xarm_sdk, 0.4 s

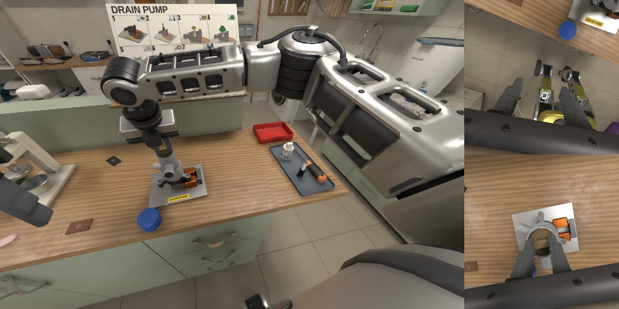R 493 42 181, 31 -1 -95, -4 -100 0, 23. L 280 201 287, 0 0 -100, 0 -100 0, 57. Base. Head -20 44. Camera 117 -28 473, 68 -25 -69, -34 -94 0
right.set_servo_cartesian([493.3, 41.7, 180.9, -179.8, -17.8, -2.4])
right.set_gripper_position(176)
left.set_servo_cartesian([279.9, 200.9, 286.6, -179.9, 0.1, -0.2])
left.set_gripper_position(443)
base.move(0.0, 0.0, 0.0)
head.move(-20.1, 43.9)

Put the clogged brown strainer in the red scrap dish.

right.set_servo_cartesian([493.1, 41.7, 194.3, -179.8, -17.9, -2.4])
right.set_gripper_position(2)
base.move(-0.2, 0.0, 0.0)
head.move(-20.0, 43.9)
